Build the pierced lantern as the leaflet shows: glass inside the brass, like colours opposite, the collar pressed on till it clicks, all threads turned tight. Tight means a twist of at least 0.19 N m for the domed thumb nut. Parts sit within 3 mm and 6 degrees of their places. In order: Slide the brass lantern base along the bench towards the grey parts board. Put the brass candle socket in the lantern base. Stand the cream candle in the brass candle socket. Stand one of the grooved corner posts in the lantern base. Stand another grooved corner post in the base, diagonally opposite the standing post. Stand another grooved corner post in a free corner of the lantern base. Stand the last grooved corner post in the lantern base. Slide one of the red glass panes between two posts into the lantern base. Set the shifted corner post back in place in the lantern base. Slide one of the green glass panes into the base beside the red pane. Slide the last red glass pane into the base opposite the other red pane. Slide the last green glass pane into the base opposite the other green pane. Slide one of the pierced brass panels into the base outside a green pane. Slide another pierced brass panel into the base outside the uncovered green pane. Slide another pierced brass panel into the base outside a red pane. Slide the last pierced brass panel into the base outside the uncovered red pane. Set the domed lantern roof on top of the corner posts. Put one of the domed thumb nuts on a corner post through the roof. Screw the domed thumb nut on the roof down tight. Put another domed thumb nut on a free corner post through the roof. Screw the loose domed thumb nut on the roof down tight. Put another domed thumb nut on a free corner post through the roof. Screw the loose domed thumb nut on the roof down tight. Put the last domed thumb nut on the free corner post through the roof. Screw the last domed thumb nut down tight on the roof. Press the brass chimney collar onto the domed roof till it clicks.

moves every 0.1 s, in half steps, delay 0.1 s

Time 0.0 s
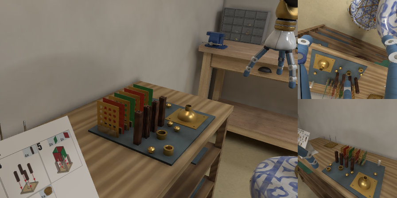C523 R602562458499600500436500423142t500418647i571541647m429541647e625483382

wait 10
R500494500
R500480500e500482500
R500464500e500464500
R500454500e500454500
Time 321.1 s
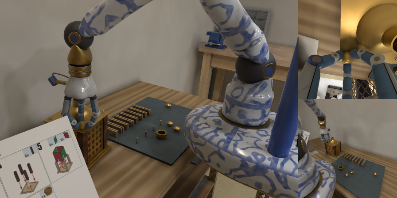C523 R455596419499600500577501563018t500483647i516505646m485509646e524490418

R500496500500526500500i473498486
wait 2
Ri472499486m519477483
hold
R501494502
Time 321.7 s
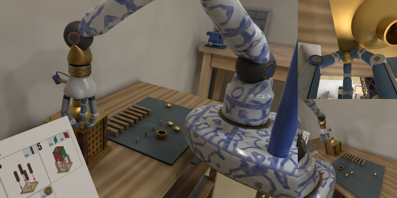C523 R455596419499600499585501552018t500483647i516506646m485509646e524491417

hold
Rt500518491i472500486
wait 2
R500494500t500510496i487496494m512490493
Rt500501500i501498500m501500500
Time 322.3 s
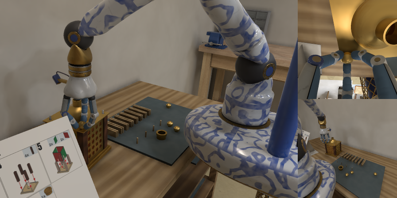C523 R455596419499600500585501552019t500483647i515509646m484508647e524490417

Rt500499500i501499500m500501500
Rt500499499i501500499m499500499
Rt500498499i501501499m499500499
Rt500498499i502501499m498500499
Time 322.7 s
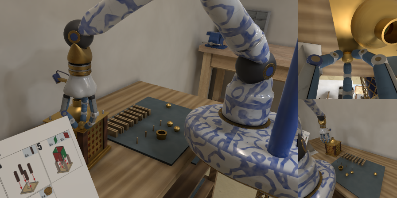C523 R455595419499600500586501551024t500480647i518509646m482510647e525490417

Rt500495500i504503500m496502500
Rt500496500m496502500
Ri502502501m498501500
hold
R501488502
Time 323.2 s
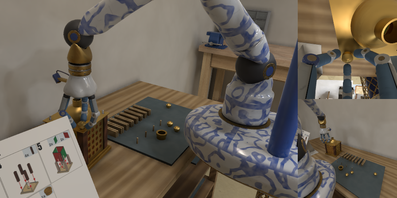C523 R455595419499600500586501551032t500476647i521512647m479512647e525490417

R501470502
R501446502
R503424503
R515414516500496500500
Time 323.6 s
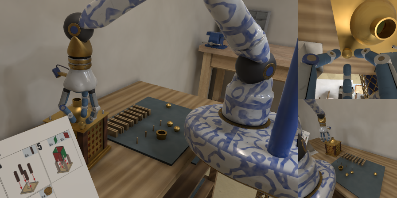C523 R455587419499600500586501551033t500476647i521512647m479512647e529486418

R533418535500490500500
R553446553500484497500
R567490567500480497500
R571526572500480497500
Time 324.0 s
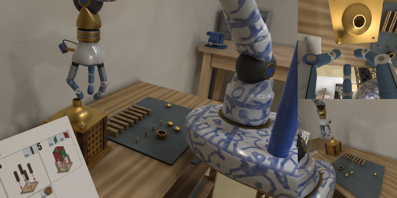C523 R463573428499600499581501559033t500476647i521512647m479512647e539478425

R572542573502480499500
R571548572502478499500
R569550570500478500500
R569550570499480498500
